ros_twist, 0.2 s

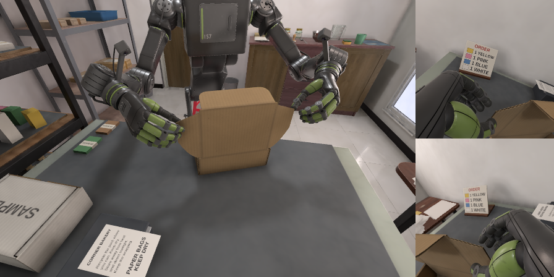R 630 -227 191, 4 85 -53, 100 0 6, 32, tips 15 22 125, 21 68 125, 4 69 125, -12 69 122, -27 77 109. L 626 97 197, 11 -84 -53, -99 -11 -4, 18, tips 15 -31 124, 21 -64 125, 4 -65 125, -13 -64 121, -27 -66 110. Base. Camera 1009 -226 437, -78 15 -61, 19 98 -1

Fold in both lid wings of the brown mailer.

right_twist: {linear: {x: 0.000, y: 0.050, z: -0.032}, angular: {x: 0.00, y: 0.00, z: 0.00}}
right_gripper: {position: 0.018}
right_thumb: {thumb_x: 0.000, thumb_y: 0.026, thumb_z: 0.000}
right_index: {index_x: 0.000, index_y: 0.000, index_z: 0.001}
right_middle: {middle_x: 0.000, middle_y: -0.001, middle_z: 0.001}
right_ring: {ring_x: 0.000, ring_y: -0.001, ring_z: 0.000}
right_little: {little_x: 0.002, little_y: -0.030, little_z: 0.001}
left_twist: {linear: {x: 0.006, y: -0.077, z: -0.046}, angular: {x: -0.02, y: 0.00, z: 0.07}}
left_gripper: {position: 0.000}
left_thumb: {thumb_x: 0.010, thumb_y: -0.091, thumb_z: -0.035}
left_index: {index_x: 0.000, index_y: 0.039, index_z: -0.017}
left_middle: {middle_x: 0.000, middle_y: 0.022, middle_z: -0.012}
left_ring: {ring_x: 0.000, ring_y: 0.000, ring_z: 0.000}
left_little: {little_x: 0.000, little_y: 0.000, little_z: 0.000}
cmd_vel: {linear: {x: 0.000, y: 0.000}, angular: {z: 0.00}}
